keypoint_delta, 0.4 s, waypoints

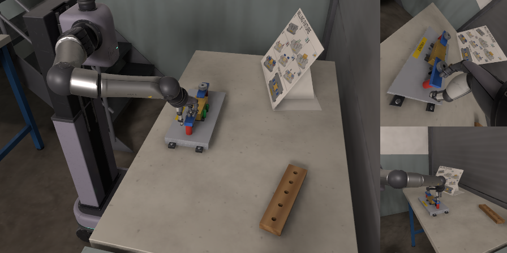R -38 718 983, 1 100 1, 58 -1 81, 43, tips 12 9 105, 17 60 104, 5 69 105, -8 34 56. Base. Camera 1700, -2 61 79, 100 4 0

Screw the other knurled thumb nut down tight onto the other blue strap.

R475501529497499494502501502t500499500i503509501m500501501r500500500 B500500501
